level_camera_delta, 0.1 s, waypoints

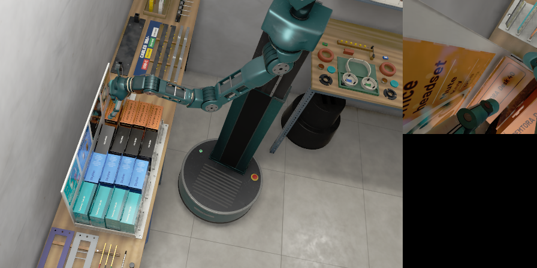R -189 1383 969, -53 85 8, 83 53 -14, 118, tips 0 35 135, 74 43 150, -70 40 152. Base. Camera 1594, 13 85 51, 99 -15 0

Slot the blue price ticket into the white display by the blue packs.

R555467509499500500498t500500500i498498502m500500500 B500500500
